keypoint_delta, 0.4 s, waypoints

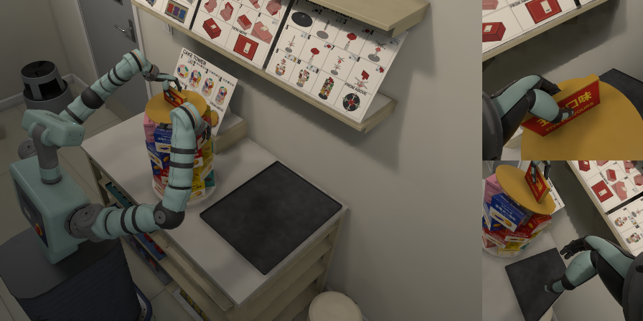R -125 882 1003, 0 100 0, 37 0 93, 61, tips 13 3 105, 18 76 106, 3 76 106. L -245 920 1313, 28 91 -30, -74 1 -67, 11, tips 13 -28 104, 17 -51 105, 4 -52 105. Base. Camera 1417, 1 69 72, 100 -1 0

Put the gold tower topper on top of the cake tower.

R499500501500500496503500504t500500500i500500500m500500500 L497530504509499508493499493t502485495i500511496m500504498 B500500500
